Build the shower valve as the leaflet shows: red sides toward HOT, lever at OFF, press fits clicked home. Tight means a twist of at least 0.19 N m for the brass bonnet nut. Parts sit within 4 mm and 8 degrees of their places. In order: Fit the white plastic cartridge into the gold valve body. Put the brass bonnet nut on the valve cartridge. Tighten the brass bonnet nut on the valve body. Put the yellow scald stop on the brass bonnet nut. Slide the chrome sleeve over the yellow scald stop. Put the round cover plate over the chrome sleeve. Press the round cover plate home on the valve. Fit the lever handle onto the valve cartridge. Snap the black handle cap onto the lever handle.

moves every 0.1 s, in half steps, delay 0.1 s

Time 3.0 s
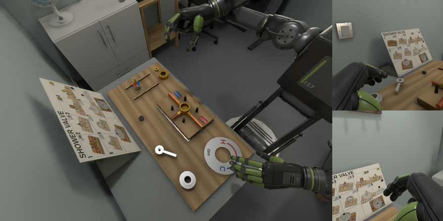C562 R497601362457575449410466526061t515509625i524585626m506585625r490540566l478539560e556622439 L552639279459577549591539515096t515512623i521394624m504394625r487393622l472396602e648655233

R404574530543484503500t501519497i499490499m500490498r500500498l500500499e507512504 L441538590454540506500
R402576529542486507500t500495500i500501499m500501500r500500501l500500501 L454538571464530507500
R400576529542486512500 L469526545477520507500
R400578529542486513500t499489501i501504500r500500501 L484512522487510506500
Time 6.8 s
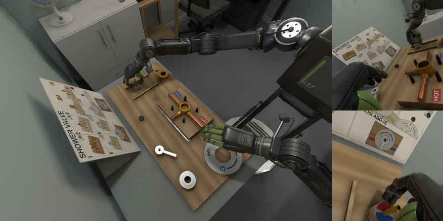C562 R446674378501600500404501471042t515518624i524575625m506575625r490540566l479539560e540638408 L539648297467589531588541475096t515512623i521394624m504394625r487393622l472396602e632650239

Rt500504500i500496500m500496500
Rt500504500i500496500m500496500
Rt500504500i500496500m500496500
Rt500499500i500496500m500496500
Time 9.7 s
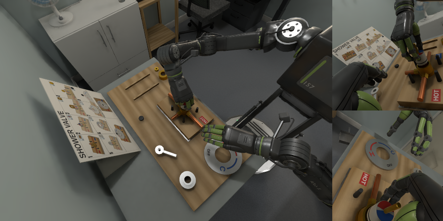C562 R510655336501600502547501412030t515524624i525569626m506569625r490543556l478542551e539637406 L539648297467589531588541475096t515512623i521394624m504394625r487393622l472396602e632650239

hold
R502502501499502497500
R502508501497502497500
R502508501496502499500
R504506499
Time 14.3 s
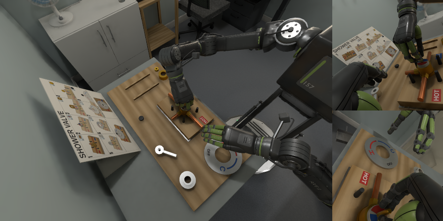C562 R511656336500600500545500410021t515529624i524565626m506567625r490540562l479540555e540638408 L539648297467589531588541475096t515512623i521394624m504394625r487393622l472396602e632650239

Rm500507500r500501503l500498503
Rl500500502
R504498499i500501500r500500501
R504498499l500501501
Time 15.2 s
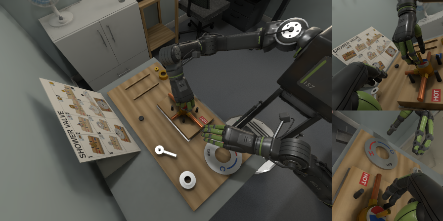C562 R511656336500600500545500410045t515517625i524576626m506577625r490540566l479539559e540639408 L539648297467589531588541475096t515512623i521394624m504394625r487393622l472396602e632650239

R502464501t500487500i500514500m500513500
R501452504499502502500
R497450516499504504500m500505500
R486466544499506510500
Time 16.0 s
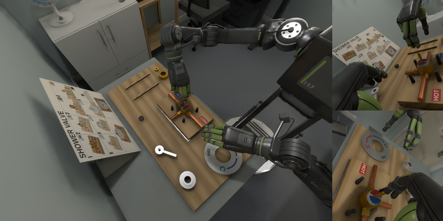C562 R503646354486599498535503406072t515503625i524590626m506590625r490540566l479539559e546631424 L539648297467589531588541475096t515512623i521394624m504394625r487393622l472396602e632650239

R468520586498514520500e553458582
R474524574499512516500e552446573
R479522558501510515500e542452553
R483524545502508513500e529492528
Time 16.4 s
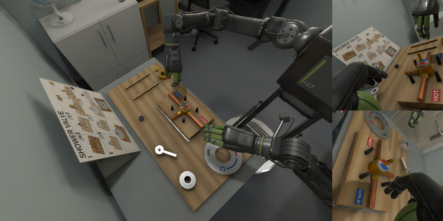C562 R494652373471596499523506403072t515503625i524590626m506590625r490540566l479539559e556621440 L539648297467589531588541475096t515512623i521394624m504394625r487393622l472396602e632651239

R484528543501506511500e524536512
R483532545501506511500e520556502
R478538560502510513500
R470550581502514520500
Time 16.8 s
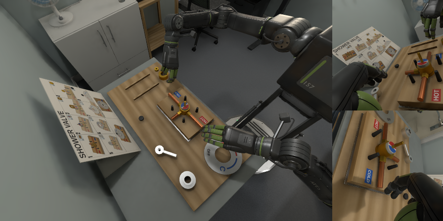C562 R490658382464593501518508402072t515503625i524590626m506590625r490540566l479539559e562631441 L539648297467589531588541475096t515512623i521394624m504394625r487393622l472396602e632650239

R472548579503512518500
R482530557504508514500
R491512529
R497502510501502503500
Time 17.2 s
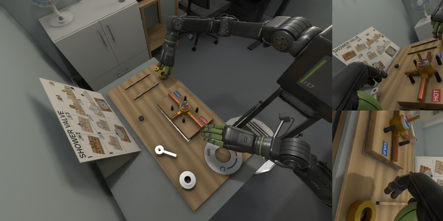C562 R484667398454589506509511401072t515503625i524590626m506590625r490540566l479539559e567640441 L539648297467589531588541475096t515512623i521394624m504394625r487393622l472396602e632650239

hold
hold
hold
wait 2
R503496499
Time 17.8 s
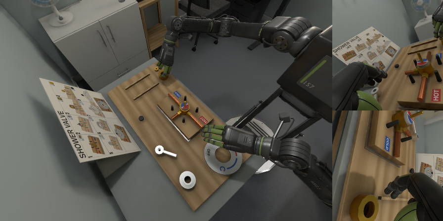C562 R483667398454589506509511401072t515503625i524590626m506590625r490540566l479539559e567640441 L539648297467589531588541475096t515512623i521394624m504394625r487393622l472396602e632650239

hold
R503496499
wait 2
R500496500499500491500
R498496499498500480500
R498498499496500473500
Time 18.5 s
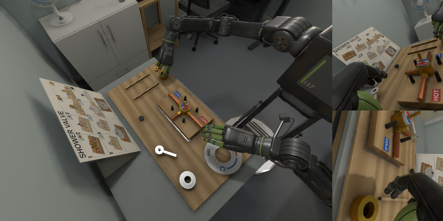C562 R483667397460592505510510401072t515503625i524590626m506590625r490540566l479539559e564636441 L539648297467589531588541475096t515512623i521394624m504394625r487393622l472396602e632650239

R498500499495502469500
R497502503496502467500
R498502506495502469500
R499510504495500469500
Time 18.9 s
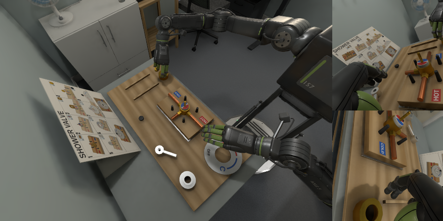C562 R483668397483599502511504401072t515503625i524590626m506590625r490540566l479539559e556629437 L539648297467589531588541475096t515512623i521394624m504394625r487393622l472396602e632650239

R499530502495500471500
R499540497497498476500t500504500i500496500m500495500
R501536496500498487500
R503522497t500504500i500496500m500495500
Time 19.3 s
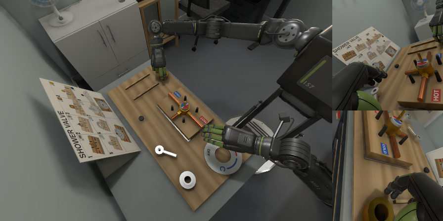C562 R482676397501600500512500401065t515507625i524587626m506586626r490540566l479539559e549633428 L539648297467589531588541475096t515512623i521394624m504394625r487393622l472396602e632650239

R506510500t500504500i500496500m500495500
Rt500504500i500496500m500495500
Rt500504500i500496500m500495500
Rt500504500i500496500m500495500
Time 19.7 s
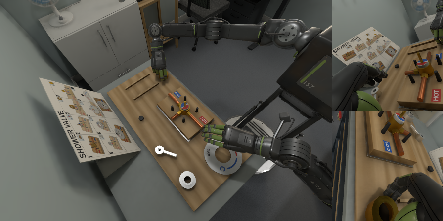C562 R483677397500600500512500401057t515510625i523583626m506581626r490540566l479539559e549633428 L539648297467589531588541475096t515512623i521394624m504394625r487393622l472396602e632650239

Rt500504500i500495500m500495500
Rt500504500i500495500m500495500
Rt500499500i500495500m500500499
Rt500502500i500499500m500498500
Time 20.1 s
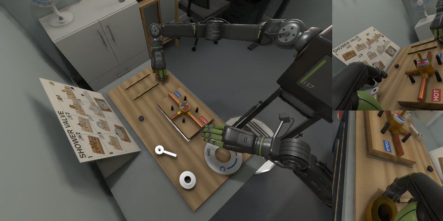C562 R483677397500600500512500401052t515511625i524578626m506578626r490540566l479539559e549633428 L539648297467589531588541475096t515512623i521394624m504394625r487393622l472396602e632650239

R502498501t500511499i500496500m500495499r500501498l500500499
Rt501521497i499493499m500490498r500500497l501500497
Rt501523496i499490498m500489497
Rt501524496i499488498m500487497r500500497
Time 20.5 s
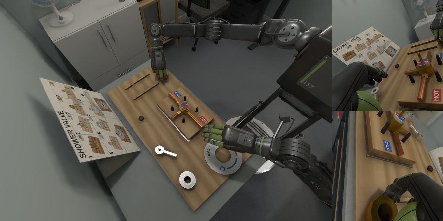C562 R483677397500600500512500401049t515514624i524578626m506577625r491540564l479539557e549633428 L539648297467589531588541475096t515512623i521394624m504394625r487393622l472396602e632650239

R504490499r500500497l501500498
R505474497i499488498l500500498
R507450490500494500500t502523496r500500497l500500498
R516422469500482500500l500500498
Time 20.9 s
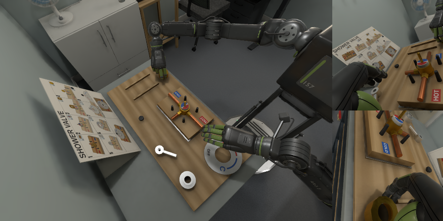C562 R483672396500600500514500401049t515513624i524577625m506576626r491540561l479539555e549632428 L539648297467589531588541475096t515512623i521394624m504394625r487393622l472396602e632650239

R526406445500466500500r500500497l500501498
R539400418500448500500e464468463
R543406407500440500500e463456459
R542424417500444500500r499501498l500501499e465456459
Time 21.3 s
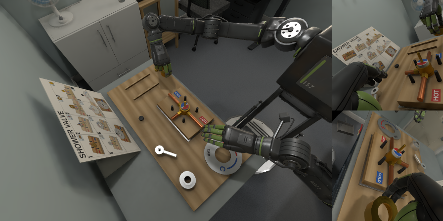C562 R490652381500600501547501412048t516513624i524577625m506576626r491540558l479540553e542625421 L539648297467589531588541475096t515512623i521394624m504394625r487393622l472396602e632651239

R537438426500450500500e471456461
R537452426500450500500e472450462
R541470410500442500500r500502499l500501499e473448453
R548488398500434500500e472450443
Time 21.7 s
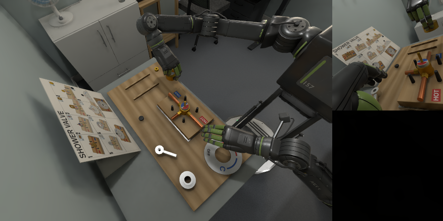C562 R498642363499600501578502438048t516513624i524577625m506576626r490541557l478541552e536615413 L539648297467589531588541475096t515512623i521394624m504394625r487393622l472396602e632650239

R549496394500432500500e470456429
R548498398500434500500e475458421 Le497498501
R542502408500440500500e481464420
R535512429500454500500e486472432
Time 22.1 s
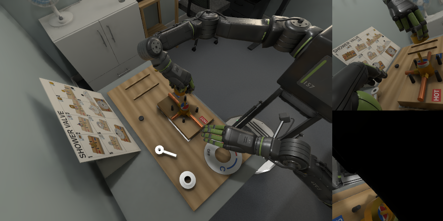C562 R507642342498600501598502483048t516513624i524577625m506576626r490542556l478542551e531606397 L539648297467589531588541475096t515512623i521394624m504394625r487393622l472396602e632650239

R521528461500474500500e492490460
R509544484498488499500e495508482
R505556497
R504554499
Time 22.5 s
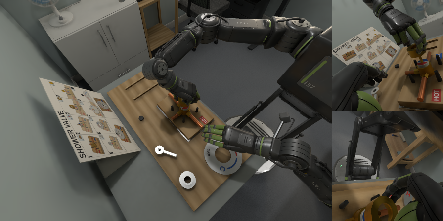C562 R510651336499600500600501496048t516513624i524577625m506576626r490542556l478542551e531606392 L539648297467589531588541475096t515512623i521394624m504394625r487393622l472396602e632650239

R502540501
R503522499
R504508499
hold
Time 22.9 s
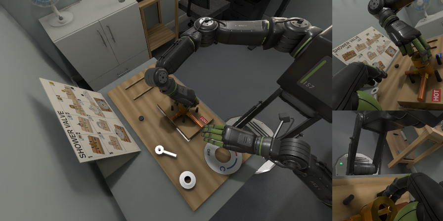C562 R510658336499600500600501496048t516513624i524577625m506576626r490542556l478542551e531609392 L539648297467589531588541475096t515512623i521394624m504394625r487393622l472396602e632650239

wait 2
R504498499
R506498500
R506502500
R504504501
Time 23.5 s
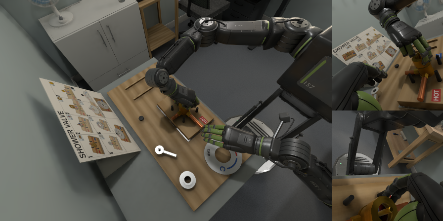C562 R511658336499600500600501496048t516513624i524577625m506576626r490542556l478542551e531610393 L539648297467589531588541475096t515512623i521394624m504394625r487393622l472396602e632650239

R502504501
R503504499
R504506499
R504510499
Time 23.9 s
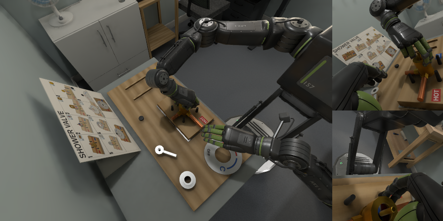C562 R511660336499600500600501495048t516513624i524577625m506576625r490542556l478542551e531610393 L539648297467589531588541475096t515512623i521394624m504394625r487393622l472396602e632650239

hold
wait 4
R501498503
hold
hold
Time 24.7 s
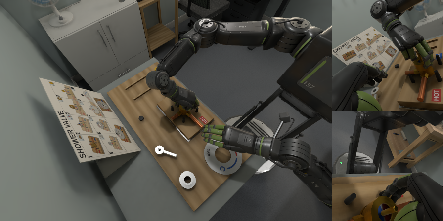C562 R511661336499600500600501496048t515513624i524577625m506576626r490542556l478542551e531611393 L539648297467589531588541475096t515512623i521394624m504394625r487393622l472396602e632650239

R503498503499534502500
R504498501499568502500e509498556
R501498503500594500500
R503498503500608500500
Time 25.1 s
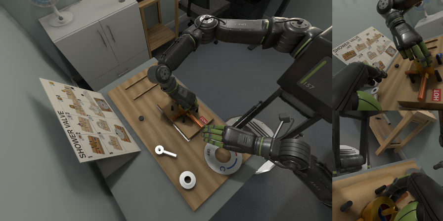C562 R511661336499600501584502446048t514514624i524577625m506577626r490542556l478542551e533611404 L539648297467589531588541475096t515512623i521394624m504394625r487393622l472396602e632651239

R504498501500614500500
R504498501500614500500t505523496m500487496r500501500e542494591
R504498501500606500500
R504498501500598500500
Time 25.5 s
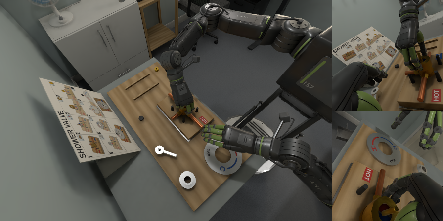C562 R511662336499600502528502404048t514514624i524577625m506577625r490543556l478542551e541610422 L539648297467589531588541475096t515512623i521394624m504394625r487393622l472396602e632650239

R506498502500592500500
R506498502500584500500
R506498502500580500500
R508498502500580500500e508494509
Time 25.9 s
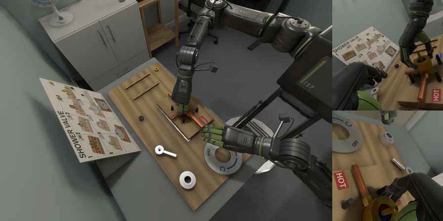C562 R510661336500600502465502406048t515514624i524578625m506577625r490543556l478542551e546610429 L539648297467589531588541475096t515512623i521394624m504394625r487393622l472396602e632650239

R508498501500582500500e499492497
R506498500500584500500e485498482
R506498500500590500500
R506498500502598501500
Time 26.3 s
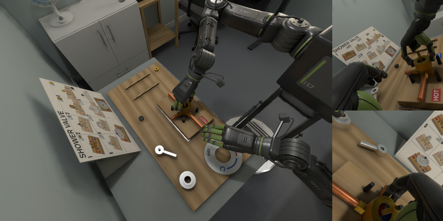C562 R510661337501600501416501445048t516514624i524578625m506577625r490543556l478542551e544609426 L539648297467589531588541475096t515512623i521394624m504394625r487393622l472396602e632650239

R507498498502606501500
R505498497500612500500e453496405
R505498497500614500500
R505498497502614501500e462494395 Le497498501
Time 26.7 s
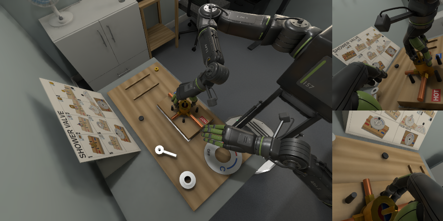C562 R511661337501600500406501533048t516514624i524578625m506577625r490543556l478542551e535609409 L539648297467589531588541475096t515512623i521394624m504394625r487393622l472396602e632651239

R505498497502606501500e474474405
R503496497502592501500t503521496e484456419
R503496499501564503500t501510499i499494500m500494499e493458443
R503496499501530503500t501500500i500501500m500501500
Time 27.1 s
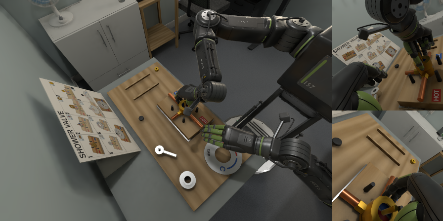C562 R511662337500600501437500577049t516513624i524578625m506577625r490543556l478542551e531602393 L539648297467589531588541475096t515512623i521394624m504394625r487393622l472396602e632650239

R503496499500488500500t500498500i500503500m500503500e503484505
R503498499500448500500t501496500i500505500m500504500
R502498501500416500500t500494500i500507500m500508500r500499502l500499502
R502498501500398500500i500505500r500497504l500499503e522498583
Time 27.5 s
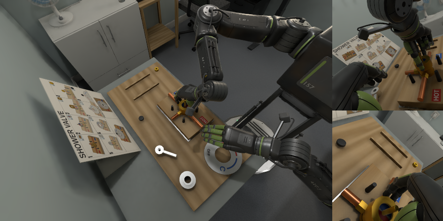C562 R510662337500600501415500553058t516509624i524583626m506582625r490543557l478542551e532600399 L539648297467589531588541475096t515512623i521394624m504394625r487393622l472396602e632650239

R503496499498388499500t499498500m500504500r500497505l501497504
R504496499498386499500r500499506l501499505
R504498499500390500500t499501500r500500504e545514596
R504498499500398500500r500501503l500500503
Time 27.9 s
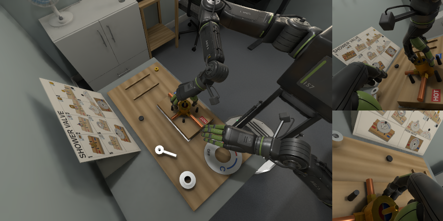C562 R511662337501600501404501474064t515507624i524586625m506586625r490540563l479540557e540602420 L539648297467589531588541475096t515512623i521394624m504394625r487393622l472396602e632650239

R503496499498406499500r500500502
R501496498498414499500r500500502l500500502
R501496498497420501500
R502498501497424501500l500500501
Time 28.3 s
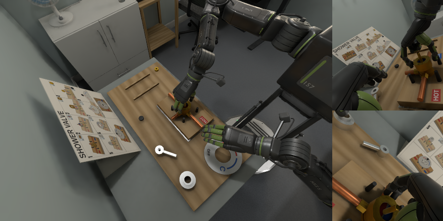C562 R511662337500600502440501420063t515508624i524586625m506586625r490541565l479539559e546605429 L539648297467589531588541475096t515512623i521394624m504394625r487393622l472396602e632650239

R502498501498426499500
R502498501500426500500
R503496499500424500500
R503498499500416500500
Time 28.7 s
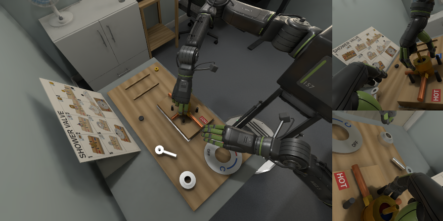C562 R511662337500600502491502400063t515508624i524586625m506586625r490541566l478539559e545606428 L539648297467589531588541475096t515512623i521394624m504394625r487393622l472396602e632650239

R503496499500406500500e465520451
R504496499500398500500
R504498499500390500500
R503496499500386500500
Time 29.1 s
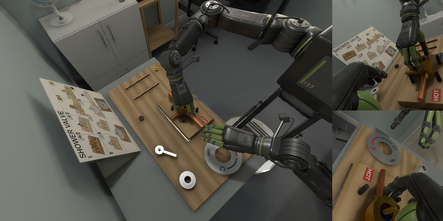C562 R511662337500600501562501421063t515508624i524586625m506586625r490541566l478539559e537609414 L539648297467589531588541475096t515512623i521394624m504394625r487393622l472396602e632650239

R504498499500386500500t500502500i500498500m500498500e462494395 Le497500503
R503498499500394500500t500505500i500495500m500495500
R502494501501408503500
R503496503502442501500t500505500i500495500m500495500
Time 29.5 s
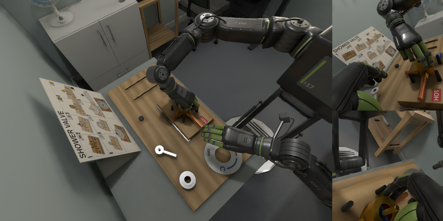C562 R511661337500600500600500492055t515511624i524581625m506582625r490541566l478539559e531609395 L539648297467589531588541475096t515512623i521394624m504394625r487393622l472396602e632651239

R501496503502476501500t500504500i500495500m500495500
R502498501t500499500i500495500m500495500e499494489
Ri500495500m500499500e501490496
Rt500506500i499498500m500497499
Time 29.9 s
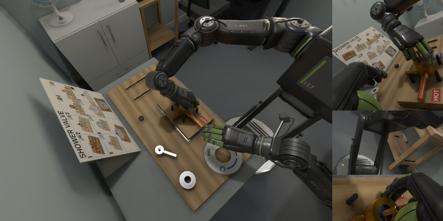C562 R511661337501600501600499498053t515511624i524578626m506579626r490541566l478539559e531607392 L539648297467589531588541475096t515512623i521394624m504394625r487393622l472396602e632651239

Rt501516498i499495499m500494498r500500497l501500498
Rt501523496i499490498m500489497
Ri499489498l501500497
R504498499500510500500t501522496i499487498m500487497r500500497
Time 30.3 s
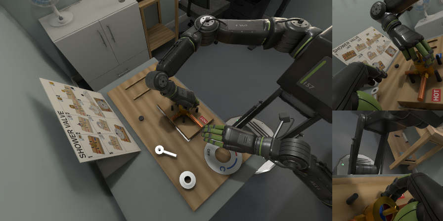C562 R510662337500600501600500496049t516514624i524578625m506579625r490540563l479539557e531607392 L539648297467589531588541475096t515512623i521394624m504394625r487393622l472396602e632651239

R504498499499540502500l501500498
R502498501499572502500r500500497l500500498
R502498501500596500500r500500497l500500498
R502498501500610500500e531498594
